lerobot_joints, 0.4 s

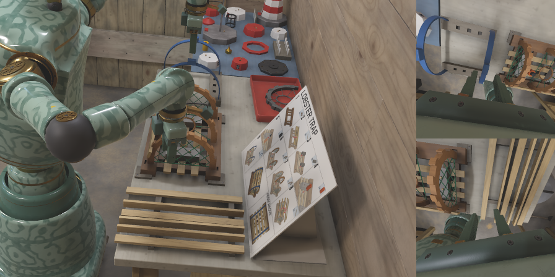R joints 124 58 -105 119 -107 103 6, 448 -245 173, -2 7 -100, 35 -93 -8, 36. L joints 132 56 -108 111 -108 110 17, 478 271 216, 0 0 -100, 0 -100 0, 36. Torso joints 228. Base. Camera 506 -1212 956, 3 80 -60, 100 3 9
{"right_j1.pos": 124.3, "right_j2.pos": 58.2, "right_j3.pos": -104.8, "right_j4.pos": 118.7, "right_j5.pos": -107.3, "right_j6.pos": 102.5, "right_j7.pos": 6.0, "right_grip.pos": 33, "left_j1.pos": 131.9, "left_j2.pos": 55.5, "left_j3.pos": -107.9, "left_j4.pos": 110.5, "left_j5.pos": -108.4, "left_j6.pos": 109.9, "left_j7.pos": 17.0, "left_grip.pos": 33, "t1.pos": 227.7, "forward.pos": 0.0, "left.pos": 0.0, "turn_left.pos": 0.0}

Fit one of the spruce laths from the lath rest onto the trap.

{"right_j1.pos": 120.7, "right_j2.pos": 62.3, "right_j3.pos": -107.4, "right_j4.pos": 118.5, "right_j5.pos": -114.3, "right_j6.pos": 101.1, "right_j7.pos": 19.1, "right_grip.pos": 33, "left_j1.pos": 131.9, "left_j2.pos": 55.5, "left_j3.pos": -107.9, "left_j4.pos": 110.6, "left_j5.pos": -108.4, "left_j6.pos": 110.0, "left_j7.pos": 17.0, "left_grip.pos": 33, "t1.pos": 227.7, "forward.pos": 0.0, "left.pos": 0.0, "turn_left.pos": 0.0}
